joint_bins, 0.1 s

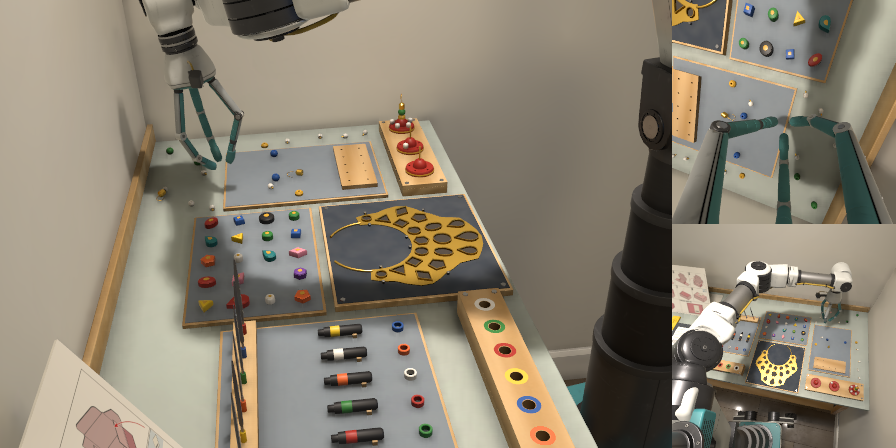R joints -44 74 -127 76 90 85 118, -409 -624 73, 8 18 -98, -42 -89 -19, 21, tips 0 -17 199, 14 9 200, -15 8 199. Torso joints 432. Base. Camera 787 -716 658, -83 21 -53, 27 96 -4

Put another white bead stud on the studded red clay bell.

125 134 138 132 129 119 156 31 128 128 128 128 128 128 128 128 128 127 128 128 128
